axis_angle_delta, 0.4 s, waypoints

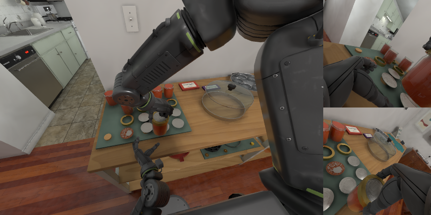R 417 -64 939, 0 -1 -100, 26 -97 1, 69, tips 11 -2 105, 19 80 107, 5 79 106, -9 36 47, -18 35 43. L 379 2 817, 85 -43 -30, -45 -89 0, 81, tips 12 11 103, 18 -89 104, 3 -90 106, -11 -90 102, -24 -88 86. Base. Head -11 45. Camera 132 -16 1281, 69 -13 -71, -19 -98 0

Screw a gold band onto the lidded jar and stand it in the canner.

right position: 10.8 -11.5 3.8; rotation: 0.01 0.00 1.00 29.8; gripper: 5.5; thumb: 0.2 3.4 -0.1; index: -0.1 -1.2 0.2; middle: 0.0 -1.9 -0.3; ring: 0.0 -0.1 0.0; little: 0.0 0.0 0.0
left position: 8.9 11.1 4.4; rotation: 0.02 -0.05 -1.00 1.4; thumb: 0.0 0.0 0.0; index: 0.0 0.0 0.0; middle: 0.0 0.0 0.0; little: 0.0 0.0 0.0
base: 0.0 0.0 0.0
